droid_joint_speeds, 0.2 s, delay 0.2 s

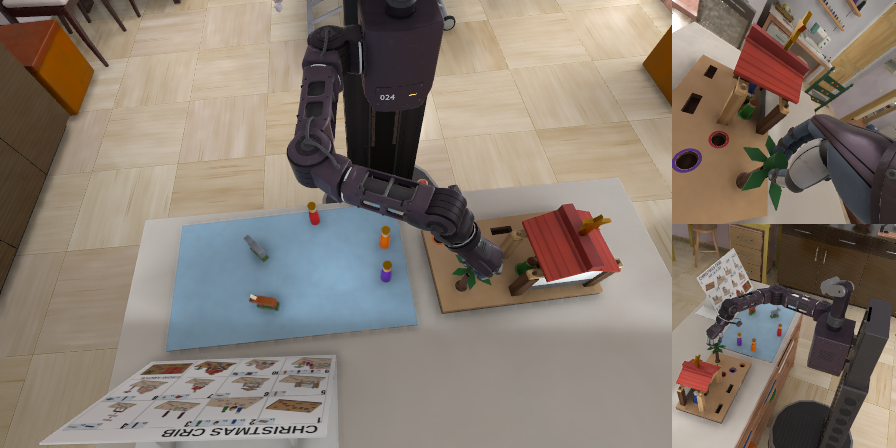R joints 90 15 -85 75 89 -57 -2, 563 92 884, 0 0 -100, 46 89 0, 16, tips 12 24 104, 21 53 106, 6 53 105, -9 36 47, -18 35 43. Torso joints 534. Base. Camera 831 -161 1597, -48 -3 -87, 7 99 -7

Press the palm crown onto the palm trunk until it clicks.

[-0.04, 0.02, -0.01, 0.01, -0.06, 0.06, 0.18, 0.99, 0.000, 0.000, 0.000, 0.000, 0.000, 0.000, 0.000, 0.000, 0.000, 0.000, 0.000, 0.000, 0.000, 0.000, 0.000, 0.000, 0.000, 0.000, 0.00]
